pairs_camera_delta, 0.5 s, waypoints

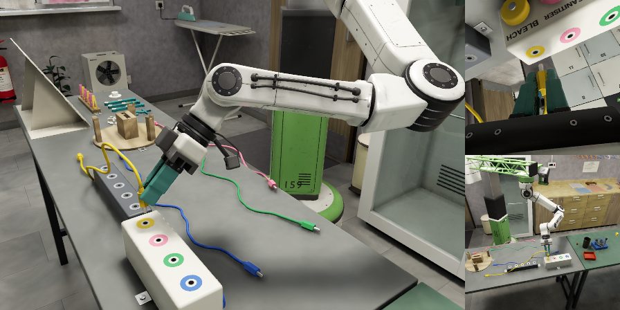R -145 68 656, -60 80 -2, 36 25 -90, 15. Base. Camera 1300, 0 -90 -43

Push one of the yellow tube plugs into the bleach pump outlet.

position x=-2 y=+14 z=+6 rotation rx=+7.3 ry=-12.8 rz=-0.2 grip=-15 | base forward=+0 left=+0 turn_left=+0.0
